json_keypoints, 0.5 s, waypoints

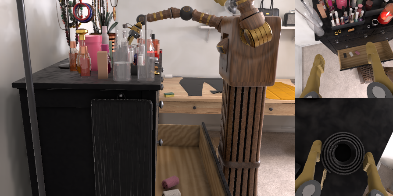R 741 -301 718, 52 17 -84, 31 -95 0, 100. L 277 479 982, 68 -10 -73, -1 -99 13, 100. Camera 485 1637 926, 5 -96 -28, -100 -6 0
{"right": {"points": [678.3, -321.6, 818.9, 722.2, -244.3, 718.4, 759.3, -358.4, 718.5]}, "left": {"points": [195.8, 491.7, 1068.9, 276.8, 419.9, 989.6, 277.7, 538.8, 973.6]}}

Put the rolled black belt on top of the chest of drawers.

{"right": {"points": [656.1, -332.6, 895.0, 699.2, -255.1, 794.3, 736.1, -369.3, 793.7]}, "left": {"points": [195.8, 491.6, 1068.8, 276.8, 419.9, 989.4, 277.7, 538.9, 973.7]}}
